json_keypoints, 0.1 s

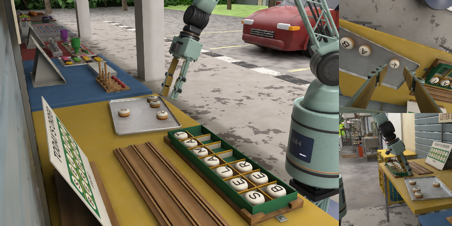R 635 -299 111, 42 9 -91, -16 99 2, 61. Camera 1198 912 532, -39 -85 -36, -91 42 -1
{"arm": {"points": [585.4, -309.3, 220.0, 641.7, -339.0, 110.5, 628.9, -258.8, 112.3]}}

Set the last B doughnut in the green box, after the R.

{"arm": {"points": [585.4, -359.5, 217.9, 639.7, -395.3, 109.2, 633.2, -314.4, 109.6]}}
